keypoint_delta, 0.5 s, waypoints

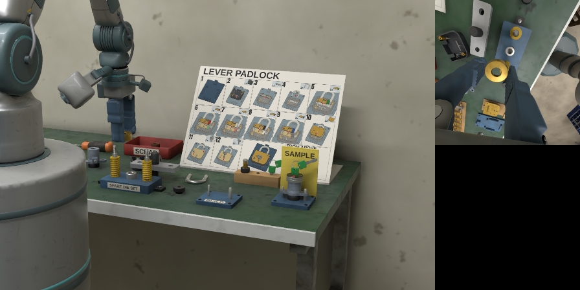R -238 389 1602, 2 100 8, -35 8 -93, 41. Base. Camera 518, 0 25 97, 100 -1 0

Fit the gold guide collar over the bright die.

R519571474499499496506500515
